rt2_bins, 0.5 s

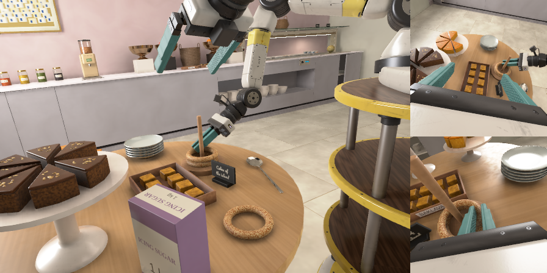R 719 -53 702, 66 49 -57, 60 -80 0, 14. L 616 250 998, 63 -45 -63, -65 -75 -12, 110. Camera 442 743 1021, 28 -91 -32, -96 -27 -7

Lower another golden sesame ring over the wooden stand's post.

0 128 128 127 128 128 128 187 128 128 128 128 128 128 0
